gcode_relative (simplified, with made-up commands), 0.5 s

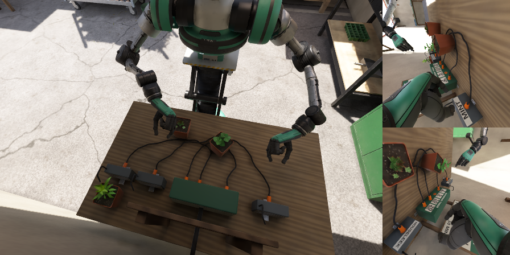R 509 -101 227, 81 -6 -58, 1 100 -9, 20, tips 15 22 124, 15 71 125, 7 44 74, -10 40 66, -21 39 60. L 476 370 135, 82 6 -57, 0 99 11, 20, tips 15 -22 124, 15 -71 125, 7 -44 74, -10 -40 66, -21 -39 60. Base. Camera 795 106 837, -48 -15 -86, -24 97 -3

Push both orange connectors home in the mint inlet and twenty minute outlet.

T1 G91 G1 X-0.9 Y-1.3 Z2.1 A0.0 B0.0 C0.0 S20.0
T2 G91 G1 X-1.8 Y-0.2 Z0.2 A0.0 B0.0 C0.0 S20.0
